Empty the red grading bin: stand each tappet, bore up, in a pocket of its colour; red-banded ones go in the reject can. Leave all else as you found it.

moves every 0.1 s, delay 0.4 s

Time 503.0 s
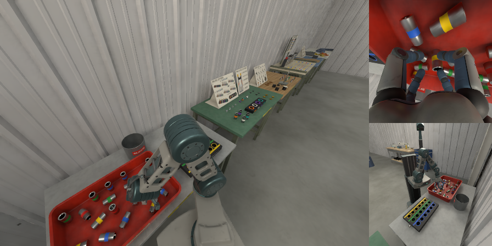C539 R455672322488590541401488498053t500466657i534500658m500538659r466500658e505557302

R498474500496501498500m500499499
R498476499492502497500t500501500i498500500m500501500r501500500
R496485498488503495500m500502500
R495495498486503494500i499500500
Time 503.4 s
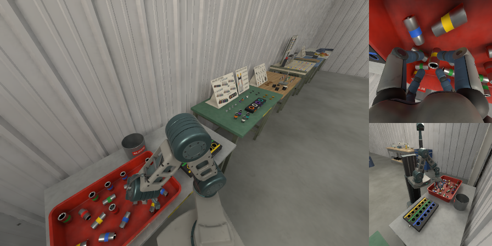C539 R455670322489591541401489497046t500466657i534500658m500531658r466500658e506557302

R495502498485503494500
R496505499487502495500
R497505500492501497500
R498504500496501499500
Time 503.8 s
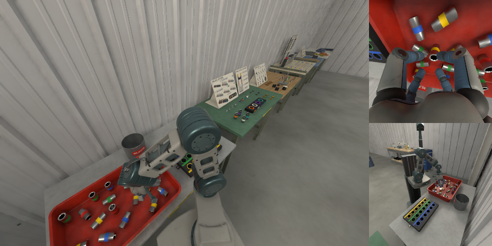C539 R454662321495596529400494502046t500467657i533500658m500532657r467500658e512555307

hold
R500500500499500500500
hold
hold
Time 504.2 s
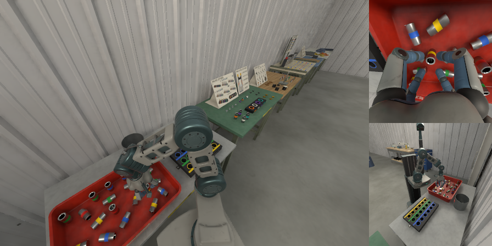C539 R453664320502599515400501504046t500467657i533500658m500532657r467500658e509556309

R500505502
R499510504
R497517507
R496522508500500501500
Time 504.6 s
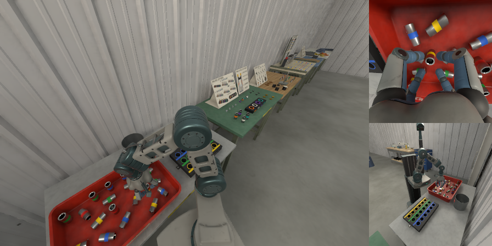C539 R453664320502599513400501505046t500467657i533500658m500532657r467500658e509556310

R497523507
R499520505t500506500i494500500m500495500r506500500
R499514502t500512500i488500500m500488500r512500500
R499508501t500512500i488500500r512500500
